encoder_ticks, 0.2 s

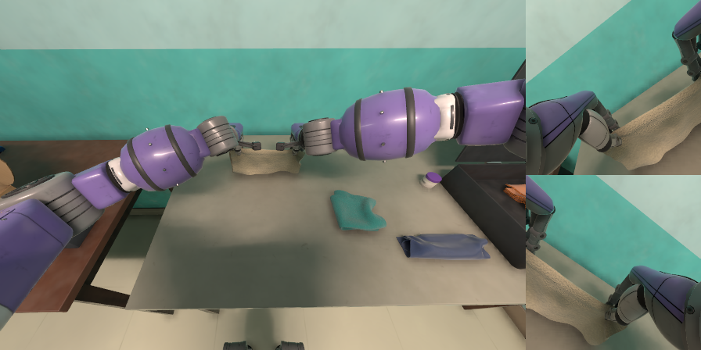R joints 123 33 -121 102 30 -55 100, 618 -105 132, 26 0 -97, 97 0 26, 0, tips 15 35 125, 22 51 126, 4 50 125, -12 47 122. L joints 85 32 -70 100 19 -73 66, 618 81 132, 26 0 -97, -97 0 -26, 1, tips 15 -34 125, 21 -51 126, 4 -50 126, -12 -47 122. Torso joints 439. Base. Head 0 49. Camera 161 0 520, 66 0 -75, 0 -100 0
3444,2427,672,3204,2393,1418,3185,0,15,35,125,22,51,126,4,50,125,-12,47,122,3011,2416,1254,3188,2262,1219,2804,1,15,-34,125,21,-51,126,4,-50,126,-12,-47,122,439,0,0,2048,2049,2603

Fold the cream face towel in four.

3418,2446,673,3255,2310,1372,3235,0,19,68,111,19,33,117,5,42,121,-12,47,122,2977,2434,1247,3240,2198,1213,2842,0,19,-65,112,19,-31,117,5,-40,121,-12,-48,122,439,0,0,2048,2049,2603
